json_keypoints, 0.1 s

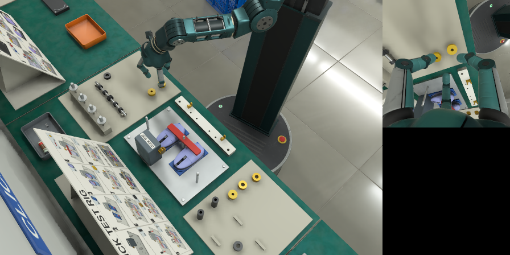R 341 -288 78, 0 0 -100, -36 93 0, 50, tips 0 -33 152, 29 17 153, -29 17 152. Base. Camera 946 212 1051, -44 -25 -86, -54 84 3
{"arm": {"points": [340.9, -287.9, 198.3, 353.8, -320.9, 78.4, 328.7, -255.4, 78.2], "thumb": [0.0, -33.1, 152.4], "index": [29.2, 16.8, 152.7], "middle": [-28.9, 16.7, 152.2]}, "base": [0.0, 0.0, 0.000]}

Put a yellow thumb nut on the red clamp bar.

{"arm": {"points": [345.5, -288.0, 196.8, 357.8, -321.0, 76.8, 332.7, -255.6, 76.7], "index": [29.5, 17.0, 152.6], "middle": [-29.1, 16.5, 152.2]}, "base": [-23.5, 0.0, 0.000]}
